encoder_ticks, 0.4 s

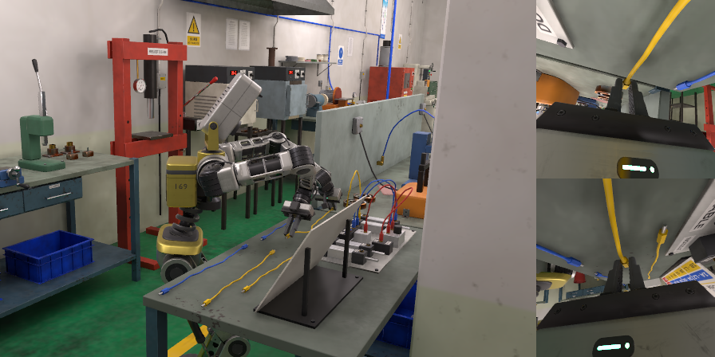R joints 108 9 -124 96 122 -98 20, 330 -129 42, -39 -55 -74, 81 -58 1, 13. L joints 102 20 -119 83 66 -86 -56, 576 212 45, 39 55 -74, -84 55 -4, 13. Torso joints 356. Base. Camera 10 -1972 672, 12 97 -22, 99 -12 4
3281,2152,635,3145,3437,931,2271,13,3204,2280,690,2991,2797,1069,1410,13,356,0,0,2048

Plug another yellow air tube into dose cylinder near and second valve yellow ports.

3361,2227,674,3214,3427,999,2290,0,3236,2323,754,2986,2889,1079,1478,0,355,0,0,2048
